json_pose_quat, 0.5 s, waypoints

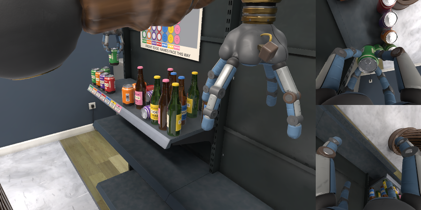R 503 -645 299, 0 0 -100, 0 100 0, 195, tips 0 -110 179, 109 0 179, 0 109 179, -109 0 179. L 760 589 233, -1 -1 -100, -85 -53 1, 59, tips 0 39 178, 40 -1 178, 0 -40 178, -39 -1 178. Base. Camera 81 -921 502, 53 76 -38, 82 -57 1
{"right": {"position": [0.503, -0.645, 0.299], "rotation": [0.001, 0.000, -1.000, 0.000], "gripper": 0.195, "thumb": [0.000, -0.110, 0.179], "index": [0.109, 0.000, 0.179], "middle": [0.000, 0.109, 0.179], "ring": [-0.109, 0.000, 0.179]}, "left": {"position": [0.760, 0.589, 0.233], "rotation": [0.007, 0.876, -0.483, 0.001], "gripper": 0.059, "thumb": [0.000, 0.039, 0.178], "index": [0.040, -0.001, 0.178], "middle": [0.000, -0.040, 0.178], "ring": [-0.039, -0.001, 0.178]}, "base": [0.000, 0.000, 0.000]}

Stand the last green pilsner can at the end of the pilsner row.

{"left": {"position": [0.778, 0.632, 0.218], "rotation": [0.001, 0.930, -0.366, 0.002], "gripper": 0.044, "thumb": [0.000, 0.009, 0.163], "index": [-0.002, 0.000, 0.155], "middle": [0.000, -0.001, 0.156], "ring": [0.001, 0.001, 0.155]}}
